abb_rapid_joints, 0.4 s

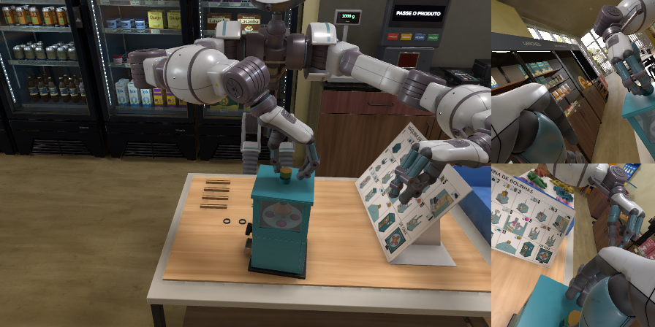R joints 120 29 -84 77 108 -65 -26, 830 12 303, 0 0 -100, 30 95 0, 40, tips 22 26 154, 34 86 154, 9 86 154. L joints 110 34 -70 41 141 -70 -73, 972 235 332, 19 -52 -83, -28 78 -56, 2, tips 22 -42 154, 24 -75 155, 9 -54 93. Torso joints 459. Base. Camera 1608 -92 764, -87 -1 -50, -2 100 1
T_ROB_R: MoveAbsJ [119.7,28.6,-84.4,77.2,107.5,-64.7,-25.8], vmax, fine, tool0;
T_ROB_R: g_MoveTo 40.1;
T_ROB_R: Set_thumb [21.9,25.7,153.8];
T_ROB_R: Set_index [33.5,86.2,154.5];
T_ROB_R: Set_middle [9.1,86.1,154.3];
T_ROB_L: MoveAbsJ [110.4,34.4,-70.3,41.3,140.6,-69.9,-73.3], vmax, fine, tool0;
T_ROB_L: g_MoveTo 2.4;
T_ROB_L: Set_thumb [21.6,-41.5,153.5];
T_ROB_L: Set_index [23.9,-74.7,154.8];
T_ROB_L: Set_middle [8.9,-53.9,92.9];
Set_torso [458.9];
Set_base [0.0,0.0,0.0];

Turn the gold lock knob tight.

T_ROB_R: MoveAbsJ [119.6,25.5,-84.2,75.5,106.5,-64.4,-24.2], vmax, fine, tool0;
T_ROB_R: g_MoveTo 35.5;
T_ROB_R: Set_thumb [22.6,30.5,153.0];
T_ROB_R: Set_index [33.3,86.5,154.6];
T_ROB_R: Set_middle [8.9,86.5,154.4];
T_ROB_L: MoveAbsJ [110.5,34.3,-70.3,41.1,140.6,-70.0,-73.4], vmax, fine, tool0;
T_ROB_L: g_MoveTo 2.6;
T_ROB_L: Set_thumb [21.7,-41.5,153.6];
T_ROB_L: Set_index [24.1,-74.4,154.7];
T_ROB_L: Set_middle [8.9,-53.9,93.0];
Set_base [0.1,0.1,0.0];
